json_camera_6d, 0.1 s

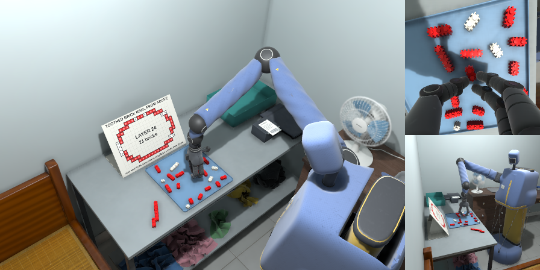R -42 195 1955, -3 72 70, 42 64 -64, 8, tips 0 -18 176, 15 17 178, -15 9 177. Base. Camera 2320, 3 -72 -69
{"arm": {"position": [-0.042, 0.195, 1.955], "rotation": [0.905, -0.276, 0.324, 0.425, 0.639, -0.641], "gripper": 0.008, "thumb": [0.000, -0.018, 0.176], "index": [0.015, 0.017, 0.178], "middle": [-0.015, 0.009, 0.177]}, "base": [0.000, 0.000, 0.000]}

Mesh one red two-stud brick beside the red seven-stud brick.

{"arm": {"position": [-0.042, 0.188, 1.949], "rotation": [0.904, -0.279, 0.324, 0.426, 0.639, -0.641], "gripper": 0.004, "thumb": [0.000, -0.016, 0.176], "index": [0.015, 0.013, 0.177], "middle": [-0.015, 0.009, 0.177]}, "base": [0.000, 0.000, 0.000]}
